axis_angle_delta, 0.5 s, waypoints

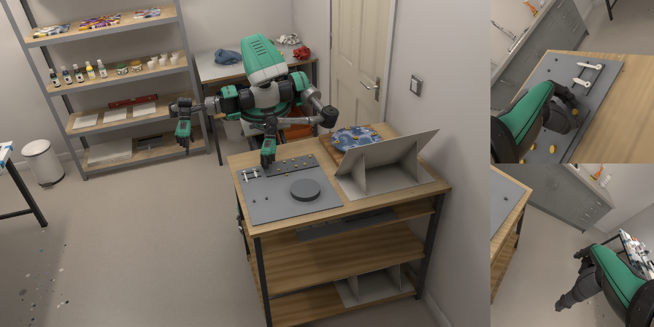R 400 -475 177, -1 0 -100, 94 -35 0, 70, tips 15 -12 123, 16 102 125, 6 44 74, -10 40 66, -22 39 60. L 485 -111 31, 0 1 -100, -87 50 1, 25, tips 15 -27 125, 23 -66 125, 6 -66 125, -10 -40 66, -22 -39 60. Base. Camera 2097 -416 1246, -80 10 -59, 21 97 -12

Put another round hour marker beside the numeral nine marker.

right position: 0.0 0.0 0.0; gripper: 7.0; thumb: 0.0 0.0 0.0; index: 0.0 0.3 -0.1; middle: 0.0 0.0 0.0; ring: 0.0 0.0 0.0; little: 0.0 0.0 0.0
left position: 0.0 0.0 0.0; gripper: 0.7; thumb: 0.0 -1.0 0.0; index: 0.0 0.9 0.0; middle: 0.0 0.9 0.0; ring: 0.0 0.0 -0.1; little: 0.0 0.0 0.0
base: 0.0 0.0 0.0
